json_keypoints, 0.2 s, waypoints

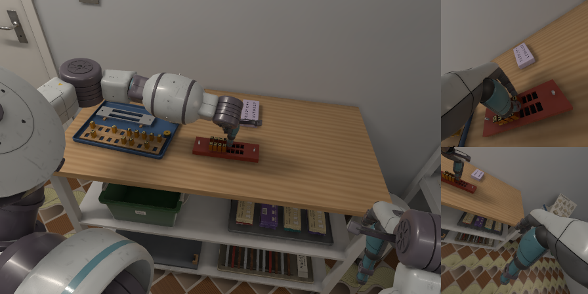R 469 -596 237, 0 0 -100, 100 0 0, 119, tips 21 -13 152, 30 130 154, 6 130 155. L 827 -119 51, 2 0 -100, -90 -43 -2, 4, tips 23 -42 152, 25 -77 155, 9 -55 78. Base. Camera 19 -418 831, 67 27 -69, 43 -90 6
{"right": {"points": [469.0, -595.6, 357.1, 399.5, -595.6, 237.1, 538.5, -595.6, 237.1], "thumb": [21.3, -13.5, 151.9], "index": [29.9, 129.6, 153.6], "middle": [5.7, 130.3, 154.5]}, "left": {"points": [824.9, -119.4, 170.8, 816.6, -124.5, 50.6, 838.3, -114.3, 51.1], "thumb": [22.8, -41.9, 152.5], "index": [24.6, -77.1, 154.7], "middle": [9.0, -55.3, 78.4]}, "base": [0.0, 0.0, 0.000]}

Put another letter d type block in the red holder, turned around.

{"right": {"points": [469.1, -595.6, 357.3, 399.6, -595.6, 237.3, 538.6, -595.5, 237.3], "thumb": [21.3, -13.4, 152.0]}, "left": {"points": [824.8, -119.4, 177.5, 816.9, -124.3, 57.3, 837.9, -114.5, 57.7], "thumb": [23.3, -42.1, 152.3], "index": [24.7, -76.9, 154.7], "middle": [9.0, -55.4, 78.4]}, "base": [0.0, -0.1, 0.000]}
